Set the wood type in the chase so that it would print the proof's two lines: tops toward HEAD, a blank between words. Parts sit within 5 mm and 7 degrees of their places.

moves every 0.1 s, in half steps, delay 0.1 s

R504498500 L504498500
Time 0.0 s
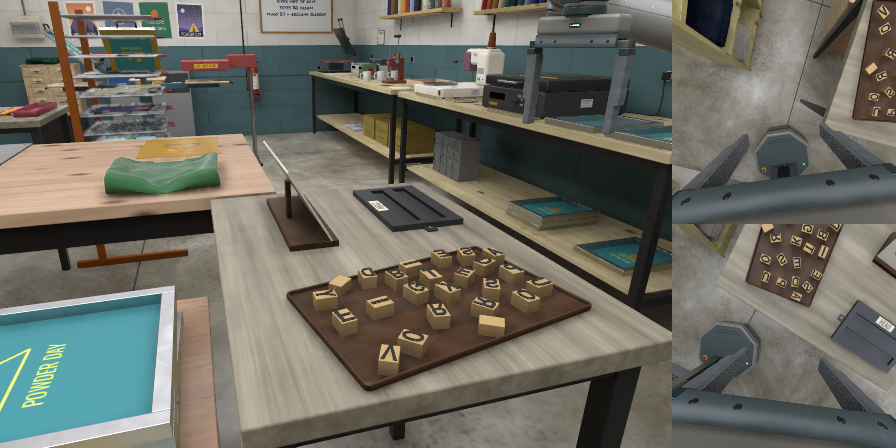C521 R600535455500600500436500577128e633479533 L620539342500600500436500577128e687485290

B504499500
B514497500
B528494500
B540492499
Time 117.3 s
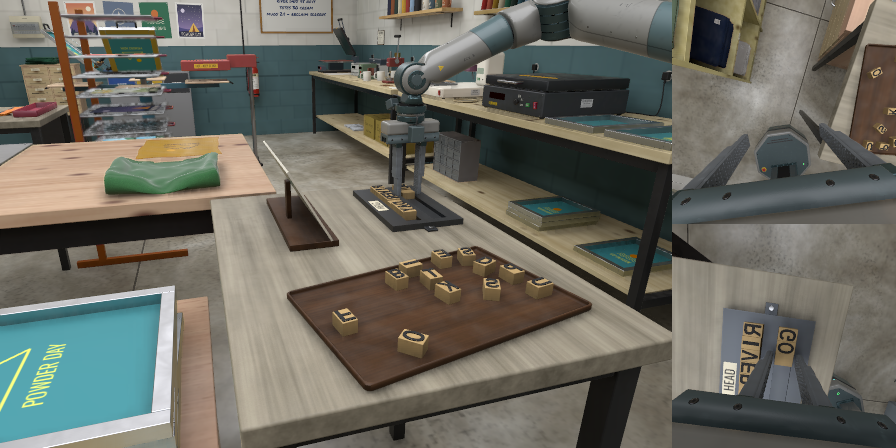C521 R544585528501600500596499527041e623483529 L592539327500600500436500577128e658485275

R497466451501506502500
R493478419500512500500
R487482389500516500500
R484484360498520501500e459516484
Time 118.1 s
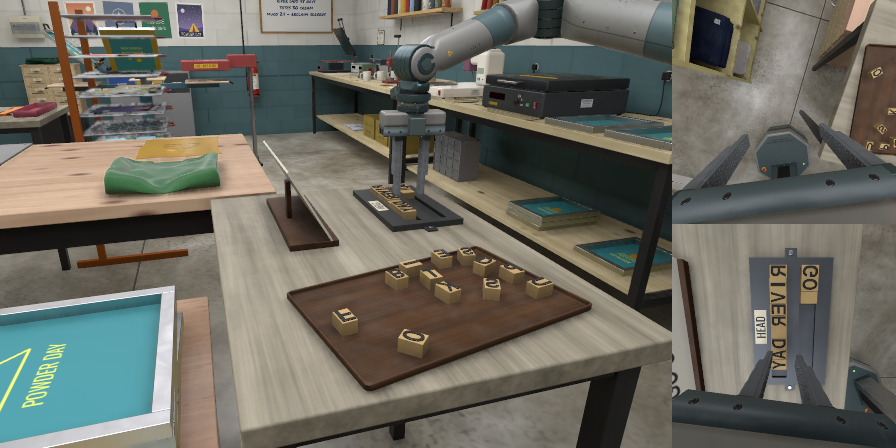C521 R539577490500600500600500509041e612486524 L592539327500600500436500577128e658485275

R480492331498524501500
R480492331498524501500
R480494331498524501500
R480496331498524501500
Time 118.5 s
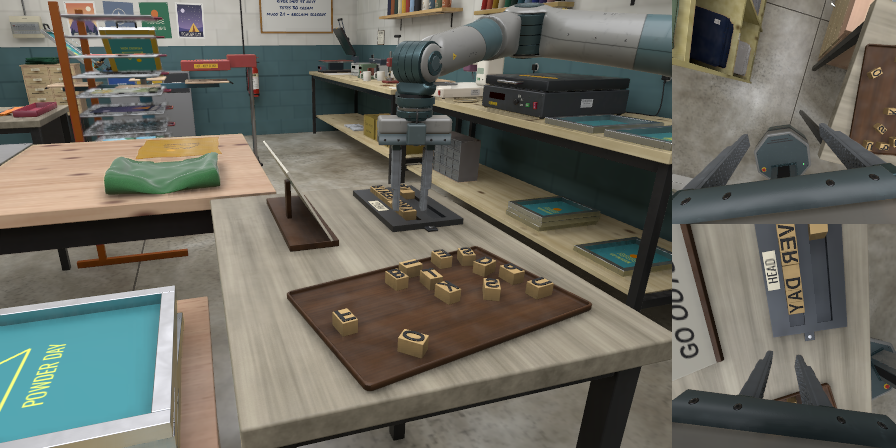C521 R536576460500600501600500494041e596501515 L592539327500600500436500577128e658485275

R480498331498524501500
R480500331500524500500
R480500331500526500500e407592369
R480502331500526500500e414574358
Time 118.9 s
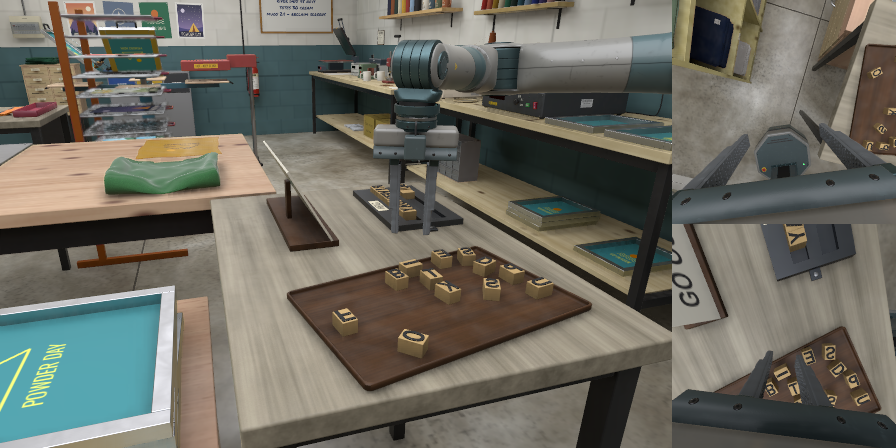C521 R532576430500600500598500480041e579519495 L592539327500600500437500577128e658485275

R480504331500524500500
R482506330500524500500
R481508333499522503500e441526347
R483510343499522503500e454512357
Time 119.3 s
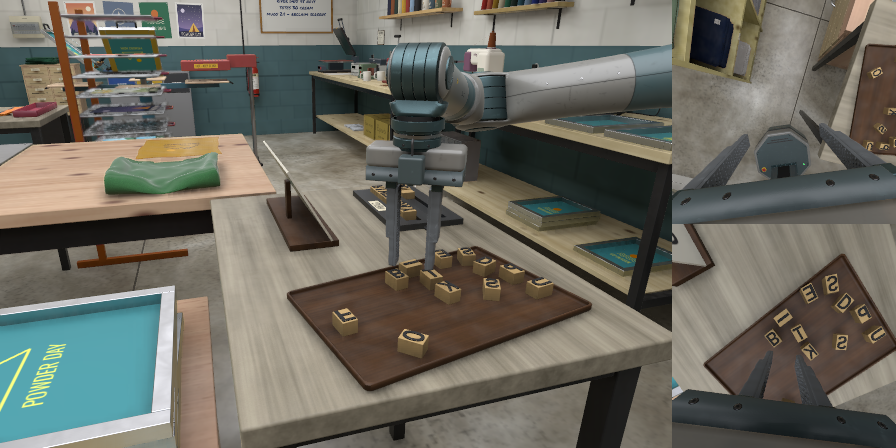C521 R528577399501600500593499464041e566528468 L592539327500600500437500577128e658485275

R484510360499520503500
R488512392499516503500
R492512428499510503500
R497508462
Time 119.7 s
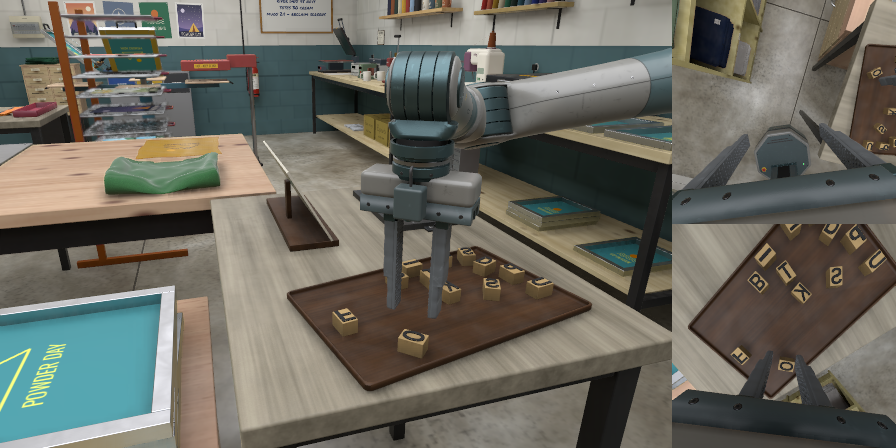C521 R525579377501600501589500455041e562529451 L592539327500600500437500577128e658485275

R500502485
hold
hold
R503498501500500500500
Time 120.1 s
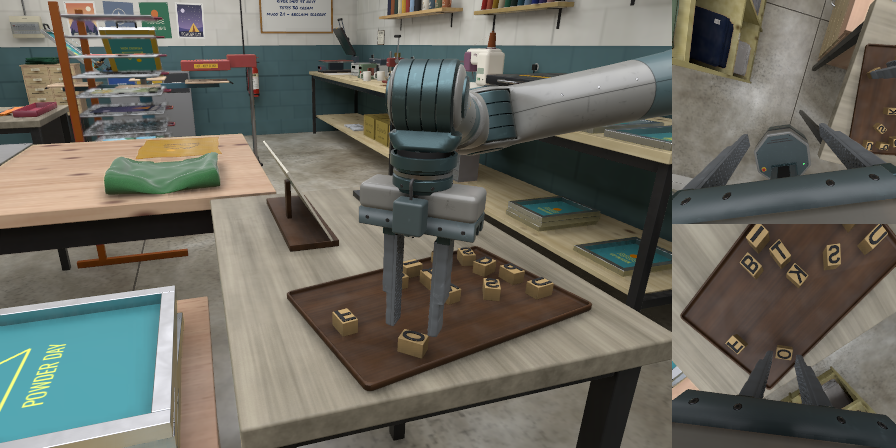C521 R524580372500600500588500453041e562530447 L592539327500600500437500577128e658485276

R503500501
R503510501
R503522501
R503528501
R502526499
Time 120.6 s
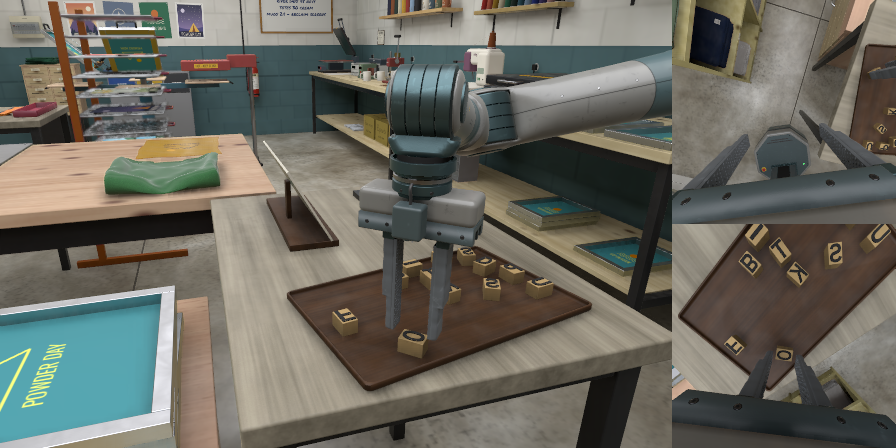C521 R524583372500600500588500453041e562531447 L592539327500600500436500577128e658485275

R504518498
R504512498
hold
hold
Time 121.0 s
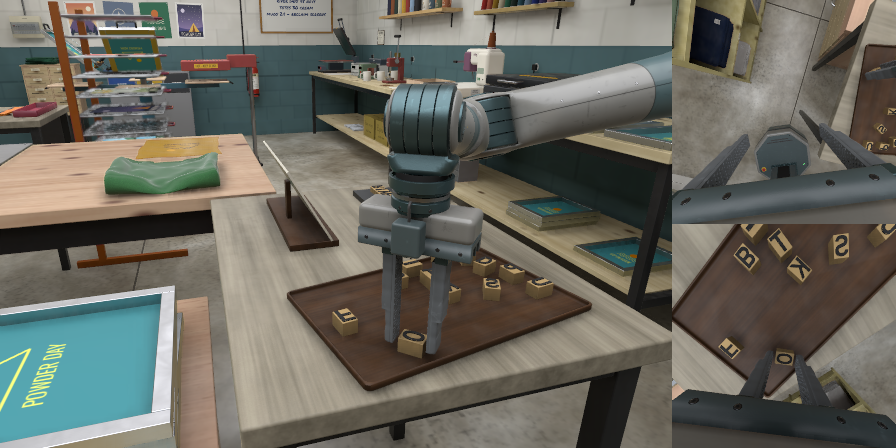C521 R524587372500600500588500453041e562533447 L592539327500600500436500577128e658485275

hold
R503496501500500500460
hold
hold
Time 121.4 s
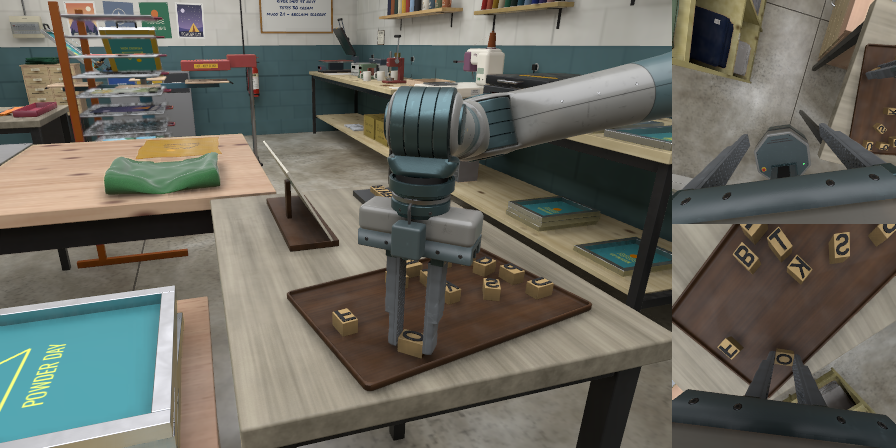C521 R524587372500600500588500453031e562533447 L592539327500600500436500577128e658485275

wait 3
R504484498
R504470498
R502454499
R504448505e493470499
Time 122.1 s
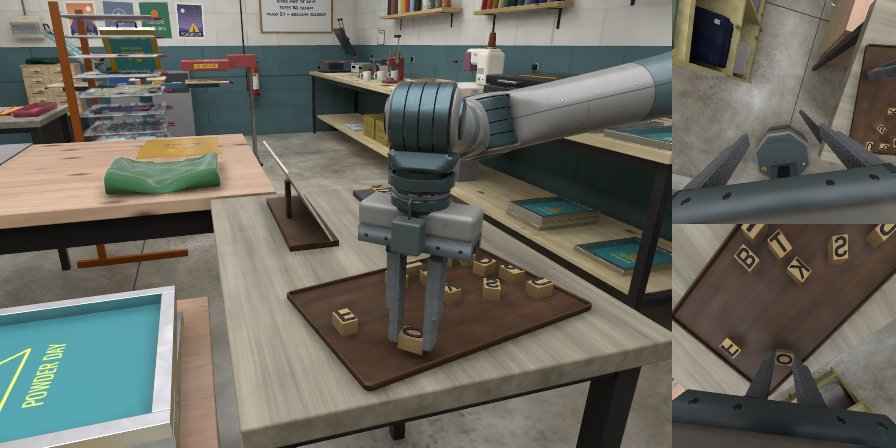C521 R524584372500600500588500453031e562531447 L592539327500600500436500577128e658485275

R506456521500498500500e495462519
R510468546501494502500
R515480578499488503500
R518484607499484503500
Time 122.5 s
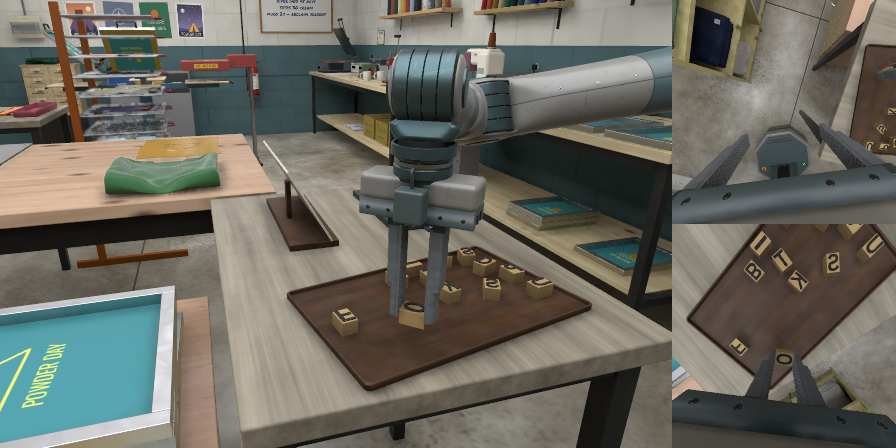C521 R525577377499600500589501455031e562525455 L592539327500600500437500577128e658485276

R522486634499480503500
R527486649501478502500
R529488659501476502500
R529490661501476502500
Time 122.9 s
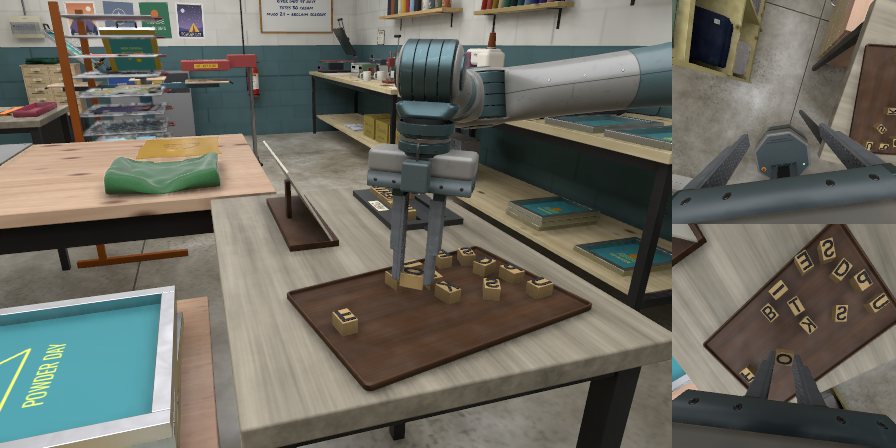C521 R528575401497600499594503466031e570521480 L592539327500600500437500577128e658485275

R529492661501476502500
R529492661501478502500
R527494660502476504500
R527496660500476504500
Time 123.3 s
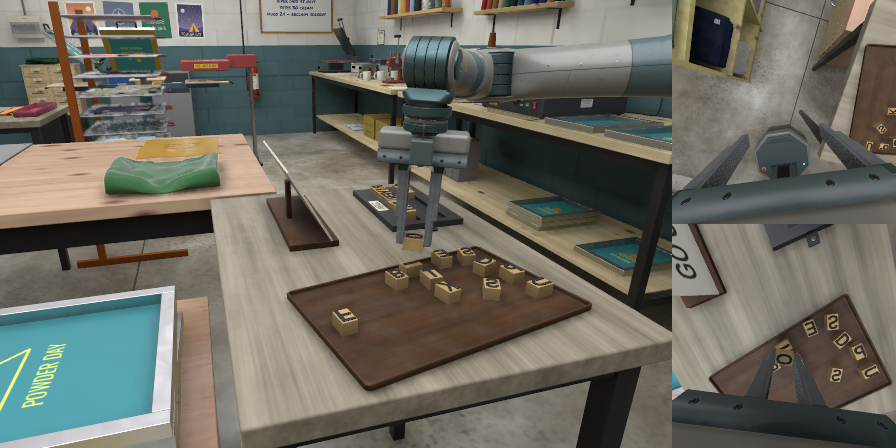C521 R533574430495600499598504481031e585511504 L592539327500600500436500577128e658485275

R527498660500476504500
R527498662502476504500
R527500662502476504500
R527502662502476504500
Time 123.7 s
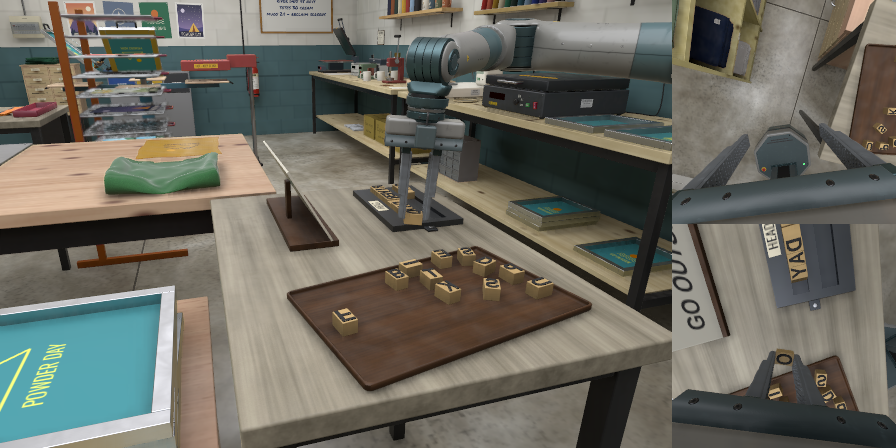C521 R537574459493600498600507496031e605495521 L592539327500600500436500577128e659485275

R527504662502478504500e598442549
R527504662502476504500e589454539
R527508660502476504500
R528510657502476506500
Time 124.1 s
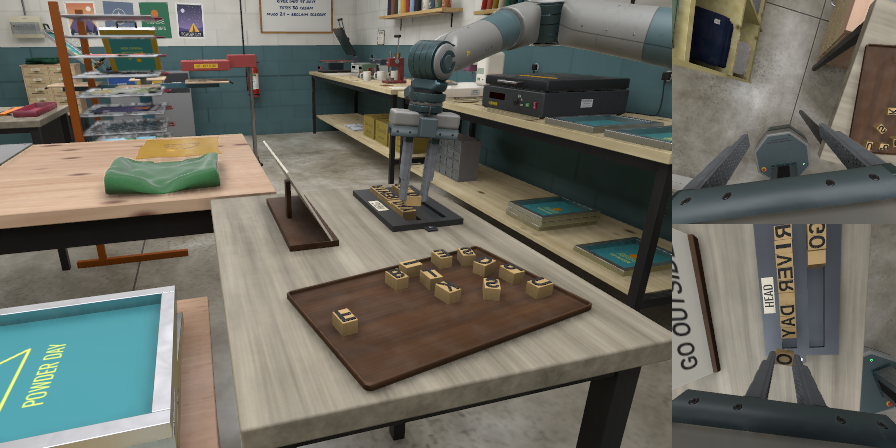C521 R541576488491600497599509510031e622485529 L592539327500600500436500577128e658485275

R527512649502478506500
R524512633502480506500
R518512603503484503500
R514510572503490501500e516512508
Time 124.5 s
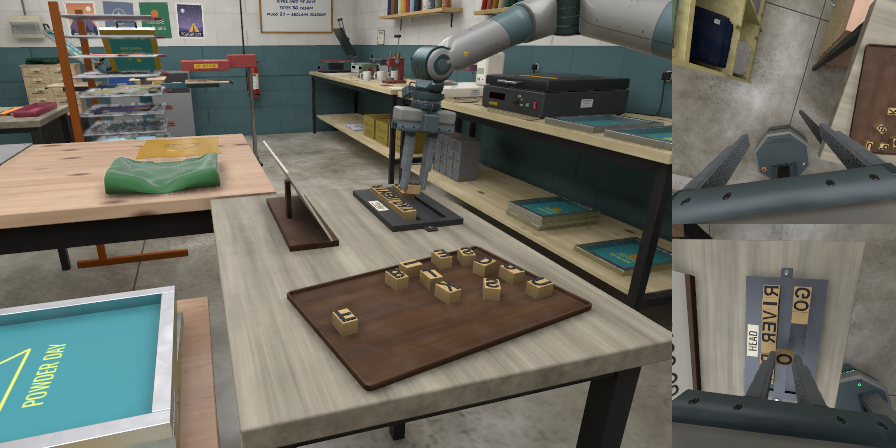C521 R545578514488599496596512524031e633482532 L592539327500600500436500577128e658486275

R507506538503494501500
hold
hold
hold
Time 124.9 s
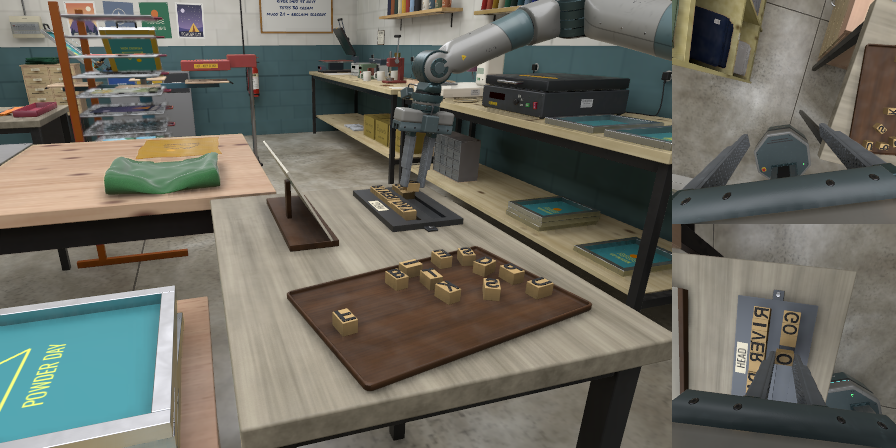C521 R546580521488599497595512527031e634483533 L592539327500600500436500577128e658486275

R504508498
R504518498
R504524498
R502520499
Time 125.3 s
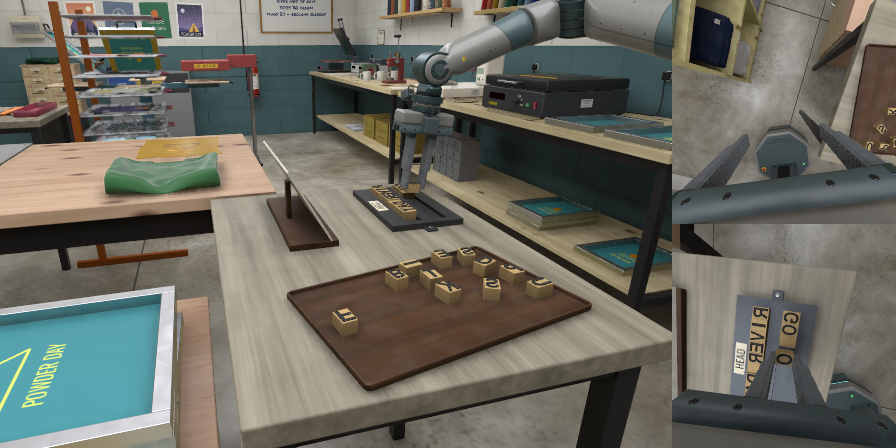C521 R546582521488599497595512527031e633484533 L592539327500600500436500577128e658485275

R504512500
R507506501499500498500
R507502501503500490500
R504502500504500483500
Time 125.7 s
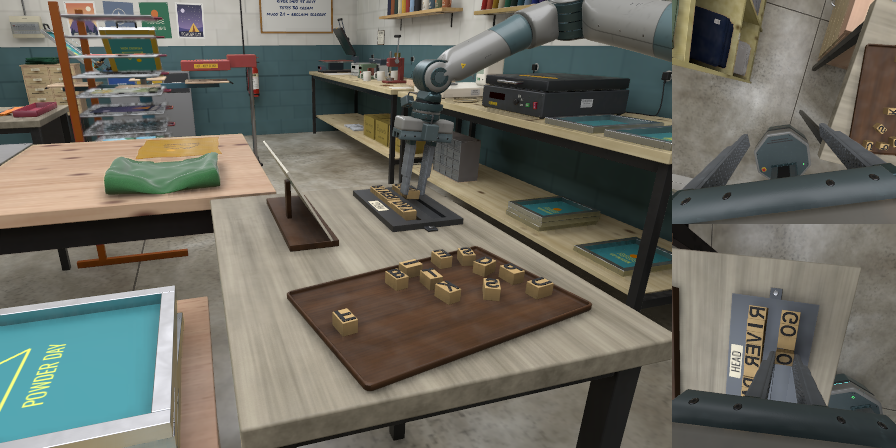C521 R547585521489599497596512527031e632485533 L592539327500600500437500577128e658485275

R503506501505500481500
R500508504505500485500
R500506504
R500502504501500497510
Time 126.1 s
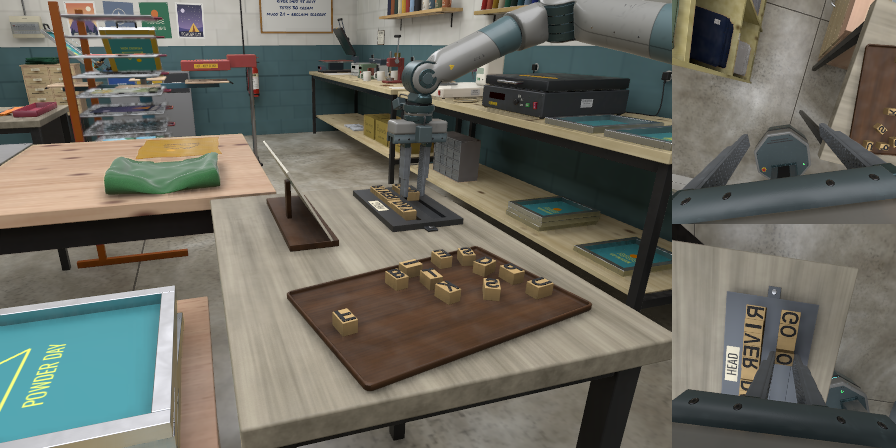C521 R546586521499600500596501527031e625486531 L592539327500600500436500577128e658485275

hold
R503498501
hold
hold
hold
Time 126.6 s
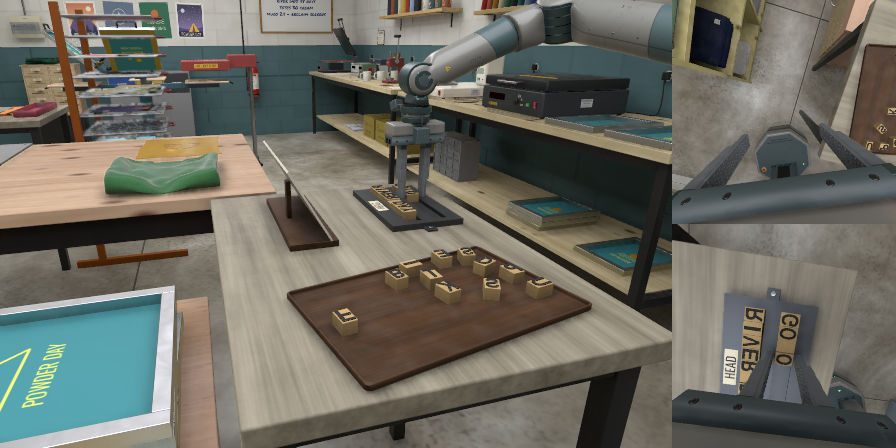C521 R546587522500600500596500527041e625486531 L592539327500600500436500577128e658485275

R503476501
R503458497500502500500
R509454479500514500500
R514466455500532500500
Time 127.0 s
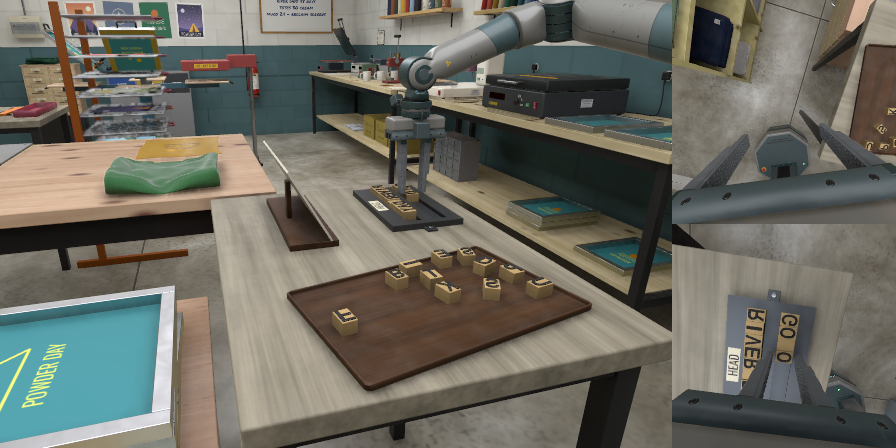C521 R546582522500600500596500526041e626485531 L592539327500600500436500577128e658485275

R523476424500556500500e501486497
R528480400500574500500e498486496
R535482384500586500500e493486494
R537482379500592500500e485488491
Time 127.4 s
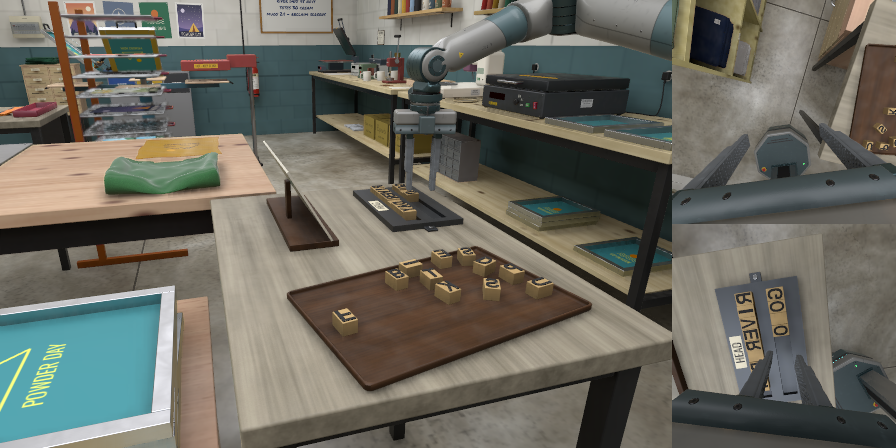C521 R551578505500600500599500485041e627481530 L592539327500600500436500577128e658485275

R537486379500592500500
R535488380498592501500
R533490380498590501500
R534492382498590501500
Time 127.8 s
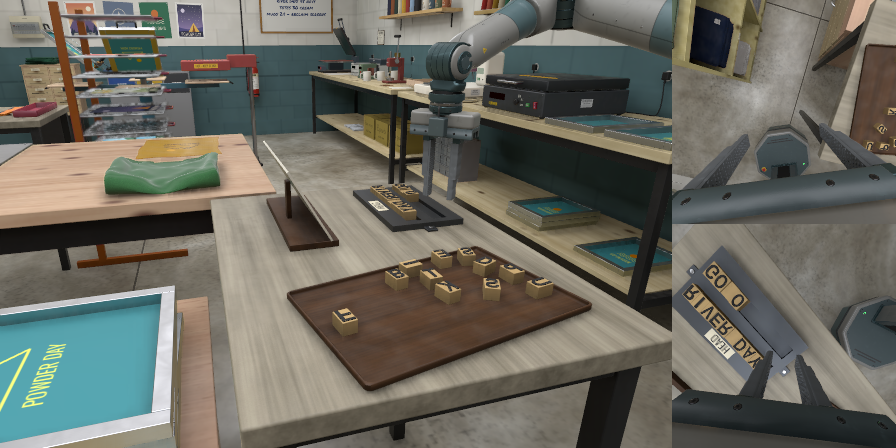C521 R557576484500600501575501434041e624479528 L592539327500600500437500577128e658485275

R536494382497590499500
R536496382497590499500e447534483
R536496382498590501500
R534498382500590500500
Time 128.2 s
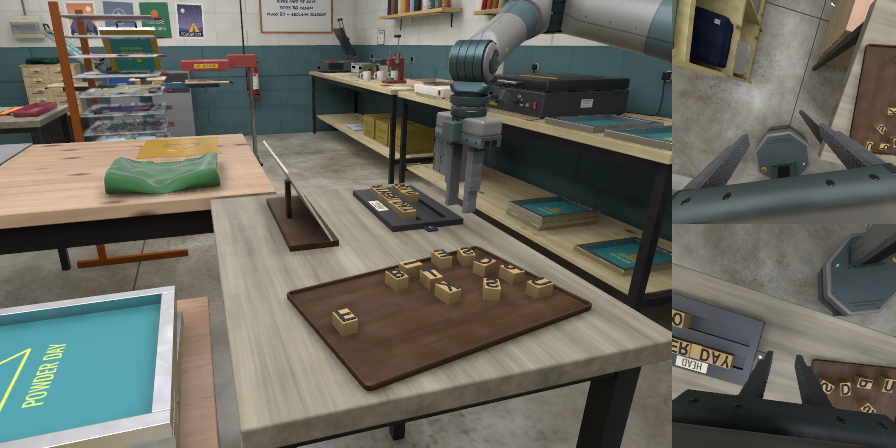C521 R563575462500600500530500405041e615484525 L592539327500600500436500577128e658485275

R534500382500592500500
R533502380498592501500
R534504382498590501500
R536504382498590501500
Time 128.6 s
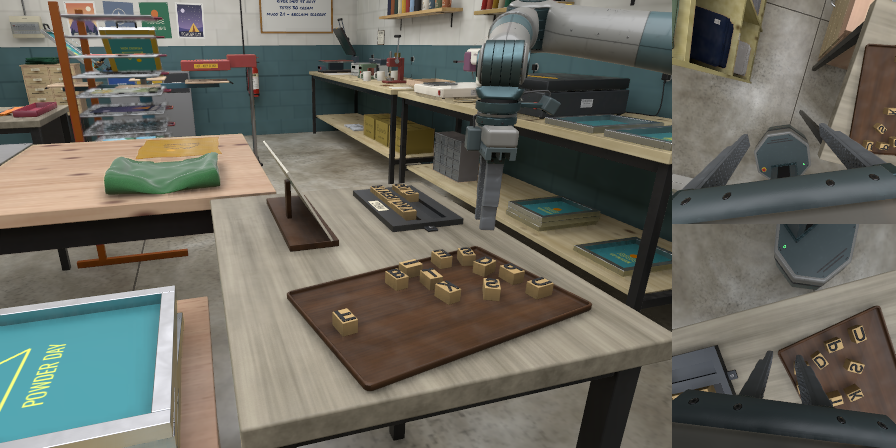C521 R567576444500600501481500402041e605492521 L592539327500600500436500577128e658485275

R536506382499590498500
R535510380500590500500
R533512380500592500500
R532514394500582500500
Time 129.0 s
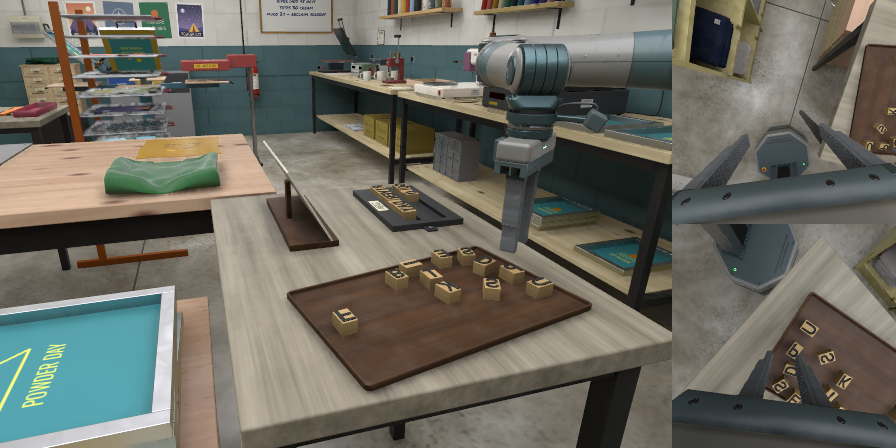C521 R574578420500600501427500431041e585514504 L592539327500600500436500577128e658485275

R525514418498564501500e447564418
R518512449498540501500
R510504477498520501500
hold
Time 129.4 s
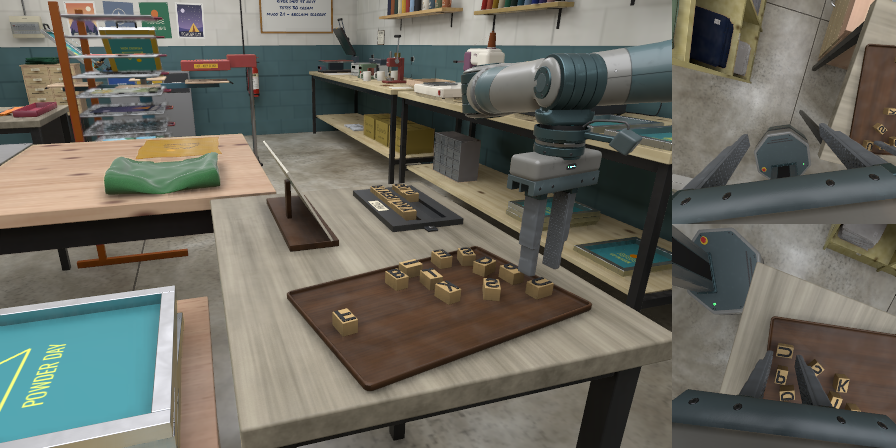C521 R577580409500600500410500456041e578523493 L592539327500600500437500577128e658485275

R504498498
hold
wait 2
R503512501
R503524501
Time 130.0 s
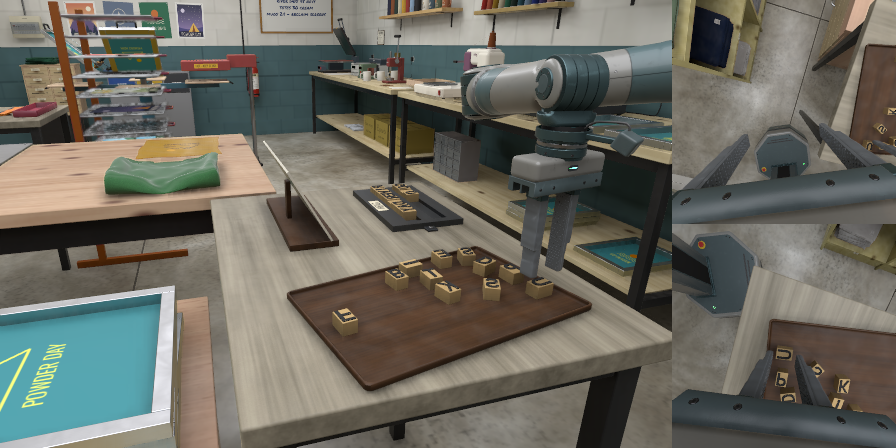C521 R577580409500600500410500457041e578523493 L592539327500600500436500577128e658485275

R503530501
R502526499
R504518498
R502510499
